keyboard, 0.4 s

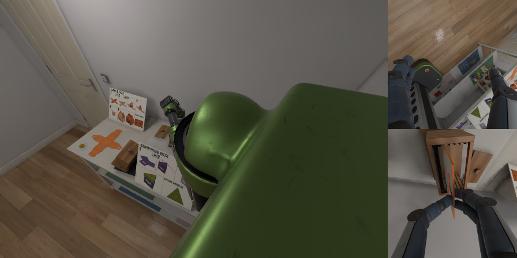R -120 737 798, -17 91 37, -98 -18 0, 0, tips 0 -6 144, 12 7 146, -12 7 146. L -544 789 -490, -22 86 46, -43 -50 75, 126, tips 0 75 145, 12 -74 147, -12 -74 147. Base. Head -67 46. Camera 1815, 0 72 70, 100 0 0

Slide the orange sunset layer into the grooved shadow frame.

R> f4 w1
